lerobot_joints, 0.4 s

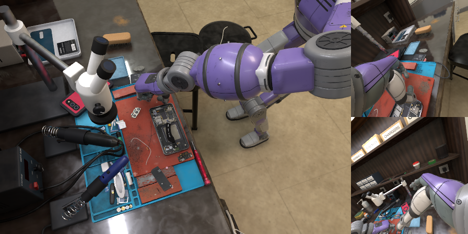R joints 83 52 -10 120 -105 68 -106, 547 -156 328, 21 85 -47, 98 -17 13, 96, tips 15 -12 123, 21 106 124, 4 106 125, -13 107 122. L joints -39 136 53 94 101 -27 0, 601 150 19, 0 0 -100, -72 69 0, 13, tips 17 -27 106, 17 -67 108, 6 -43 74, -10 -41 66. Torso joints 280. Camera 692 598 676, -18 -48 -86, -95 32 1
{"right_j1.pos": 83.3, "right_j2.pos": 51.7, "right_j3.pos": -10.2, "right_j4.pos": 120.1, "right_j5.pos": -105.2, "right_j6.pos": 67.5, "right_j7.pos": -106.2, "right_grip.pos": 100, "right_thumb_x.pos": 14.9, "right_thumb_y.pos": -12.0, "right_thumb_z.pos": 123.1, "right_index_x.pos": 21.1, "right_index_y.pos": 105.6, "right_index_z.pos": 124.2, "right_middle_x.pos": 3.9, "right_middle_y.pos": 106.3, "right_middle_z.pos": 125.3, "right_ring_x.pos": -12.5, "right_ring_y.pos": 106.7, "right_ring_z.pos": 121.6, "left_j1.pos": -39.0, "left_j2.pos": 135.9, "left_j3.pos": 53.4, "left_j4.pos": 93.7, "left_j5.pos": 100.7, "left_j6.pos": -27.2, "left_j7.pos": -0.1, "left_grip.pos": 14, "left_thumb_x.pos": 17.3, "left_thumb_y.pos": -26.8, "left_thumb_z.pos": 106.5, "left_index_x.pos": 17.4, "left_index_y.pos": -67.0, "left_index_z.pos": 107.6, "left_middle_x.pos": 6.3, "left_middle_y.pos": -43.2, "left_middle_z.pos": 73.9, "left_ring_x.pos": -10.1, "left_ring_y.pos": -40.6, "left_ring_z.pos": 66.3, "t1.pos": 280.1}

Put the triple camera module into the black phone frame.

{"right_j1.pos": 83.3, "right_j2.pos": 51.7, "right_j3.pos": -10.2, "right_j4.pos": 120.1, "right_j5.pos": -105.2, "right_j6.pos": 67.5, "right_j7.pos": -106.2, "right_grip.pos": 100, "right_thumb_x.pos": 14.9, "right_thumb_y.pos": -12.0, "right_thumb_z.pos": 123.1, "right_index_x.pos": 21.1, "right_index_y.pos": 105.6, "right_index_z.pos": 124.2, "right_middle_x.pos": 3.9, "right_middle_y.pos": 106.3, "right_middle_z.pos": 125.3, "right_ring_x.pos": -12.6, "right_ring_y.pos": 106.7, "right_ring_z.pos": 121.6, "left_j1.pos": -44.2, "left_j2.pos": 138.0, "left_j3.pos": 59.6, "left_j4.pos": 81.0, "left_j5.pos": 110.2, "left_j6.pos": -32.0, "left_j7.pos": -13.2, "left_grip.pos": 14, "left_thumb_x.pos": 17.3, "left_thumb_y.pos": -27.0, "left_thumb_z.pos": 106.2, "left_index_x.pos": 17.3, "left_index_y.pos": -66.7, "left_index_z.pos": 107.7, "left_middle_x.pos": 6.3, "left_middle_y.pos": -43.4, "left_middle_z.pos": 73.6, "left_ring_x.pos": -10.0, "left_ring_y.pos": -40.6, "left_ring_z.pos": 65.7, "t1.pos": 280.1}
